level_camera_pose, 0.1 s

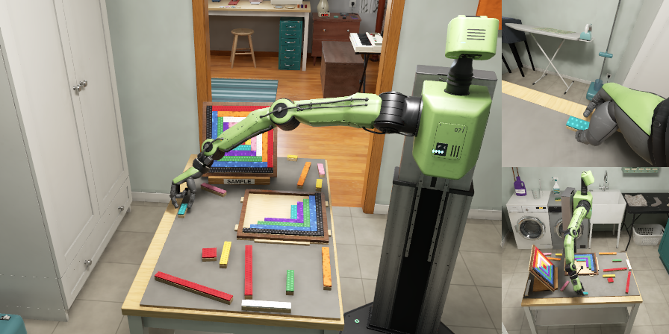R -237 905 1410, -1 90 -43, -99 4 9, 17, tips 15 24 124, 15 69 125, 6 43 74, -10 40 66. Base. Camera 946, 0 47 88, 100 0 0
R441726602499590457401504509017t500500500i500500500m500500500r500500500 B500500500

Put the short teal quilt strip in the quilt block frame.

R441729602496591458400500509017r500500499
